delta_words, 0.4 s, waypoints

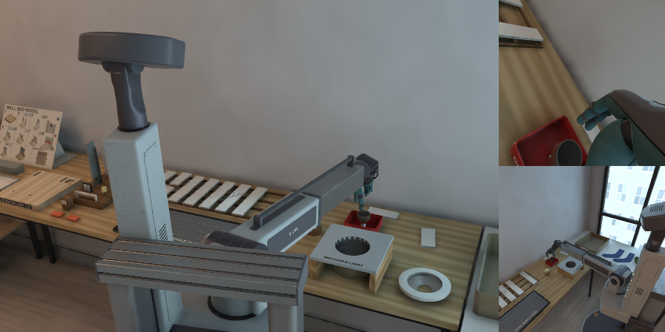R 363 1081 1895, 5 100 -6, 4 6 100, 62, tips 15 9 122, 24 86 123, 7 86 123, -8 30 76, -18 32 68. Base. Camera 1196, -3 43 90, 100 6 0

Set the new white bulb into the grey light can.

R left 97 up 14 near 1 tipnear 1 ccw 27 tipleft 2 open 1t500500500i500500500m500500500r499501502l500501501 B500500500
